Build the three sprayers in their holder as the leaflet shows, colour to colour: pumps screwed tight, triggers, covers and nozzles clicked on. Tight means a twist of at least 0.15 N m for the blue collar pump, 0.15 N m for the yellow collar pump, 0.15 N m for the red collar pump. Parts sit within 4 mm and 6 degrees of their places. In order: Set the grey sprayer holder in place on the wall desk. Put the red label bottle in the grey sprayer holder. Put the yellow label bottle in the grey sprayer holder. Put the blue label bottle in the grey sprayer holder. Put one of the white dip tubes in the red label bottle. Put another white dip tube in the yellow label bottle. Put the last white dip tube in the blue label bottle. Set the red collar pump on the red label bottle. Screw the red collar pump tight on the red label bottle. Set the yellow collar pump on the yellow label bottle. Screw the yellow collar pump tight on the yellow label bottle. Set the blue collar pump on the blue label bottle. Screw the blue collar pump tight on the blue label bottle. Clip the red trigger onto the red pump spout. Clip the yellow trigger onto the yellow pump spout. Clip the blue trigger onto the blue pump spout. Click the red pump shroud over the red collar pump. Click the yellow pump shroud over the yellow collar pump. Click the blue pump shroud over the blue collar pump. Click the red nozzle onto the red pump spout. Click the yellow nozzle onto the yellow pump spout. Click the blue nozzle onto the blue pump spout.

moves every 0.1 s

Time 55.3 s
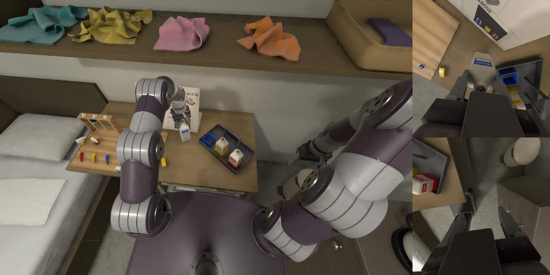C556 R600660318500600500599500489075e575547286 L465685388501600500594499535055e461582336

L530489496500490500500
L543483494500487500500
L550480493500484500500
L552480493500483500500
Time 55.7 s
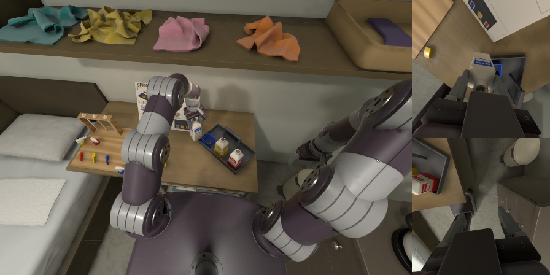C556 R600661318500600500599500489075e575547286 L481679387500600500586500552055e470578333

L549482494500484500500
L539491495500488499500
L528500497500491499500
L516506498500493499500
